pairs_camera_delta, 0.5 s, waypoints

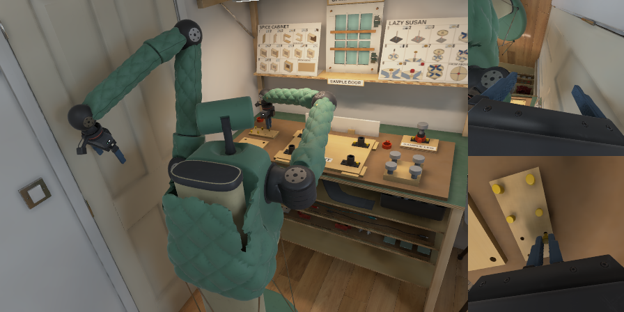R 224 -191 2053, 14 85 51, 54 -50 68, 12. L -472 -1 1229, 16 61 77, -88 -27 40, 110. Base. Camera 991, -14 -85 -51

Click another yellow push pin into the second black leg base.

R: position x=+48 y=+0 z=-86 grip=-12 | L: position x=+1 y=+0 z=-1 | base forward=+0 left=+0 turn_left=+0.0
